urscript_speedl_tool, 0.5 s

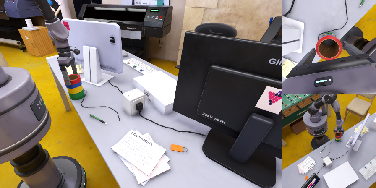R -422 430 792, 0 100 0, 2 0 -100, 110. Camera 564, 0 57 82, 100 0 0

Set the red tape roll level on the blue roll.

speedl(in_tool([-0.022, 0.033, -0.139, 0.00, 0.00, 0.00]), a=5)
rq_move(1)
